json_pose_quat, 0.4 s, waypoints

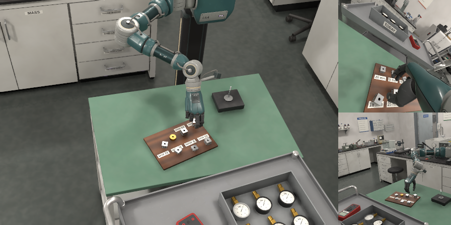R 608 -202 892, 0 1 -100, 99 -11 0, 42, tips 15 18 124, 24 75 125, 6 75 125, -10 40 66, -22 39 60. Base. Camera 1763 -693 2351, -63 20 -75, 25 97 5
{"arm": {"position": [0.608, -0.202, 0.892], "rotation": [0.004, -0.744, -0.668, -0.002], "gripper": 0.042, "thumb": [0.015, 0.018, 0.124], "index": [0.024, 0.075, 0.125], "middle": [0.006, 0.075, 0.125], "ring": [-0.010, 0.040, 0.066], "little": [-0.022, 0.039, 0.060]}, "base": [0.000, 0.000, 0.000]}

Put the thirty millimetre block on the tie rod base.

{"arm": {"position": [0.571, -0.192, 0.886], "rotation": [0.002, -0.757, -0.653, -0.001], "little": [-0.021, 0.039, 0.060]}}
